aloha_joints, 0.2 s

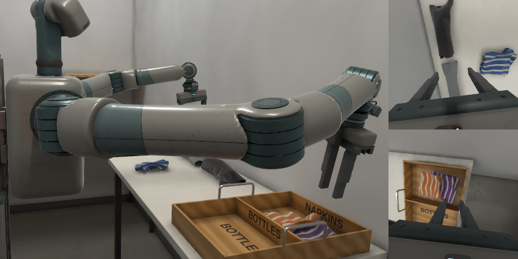R joints 95 52 -81 78 -79 98 -151, 670 -385 175, 0 20 -98, 0 -98 -20, 38. L joints 103 57 -91 79 91 -92 -68, 688 489 190, 17 1 -99, -99 0 -17, 93. Torso joints 605. Base. Camera 10 -1048 445, 40 90 -16, 92 -40 4
[1.799, 0.994, -1.592, 1.371, 1.592, -1.607, -1.192, 0.72, 1.656, 0.901, -1.409, 1.361, -1.382, 1.708, -2.640, 0.29, 0.605, 0.000, 0.000, 0.000]

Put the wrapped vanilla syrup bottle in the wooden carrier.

[1.799, 0.995, -1.592, 1.371, 1.592, -1.607, -1.192, 0.72, 1.703, 0.907, -1.424, 1.364, -1.421, 1.773, -2.653, 0.33, 0.605, 0.000, 0.000, 0.000]
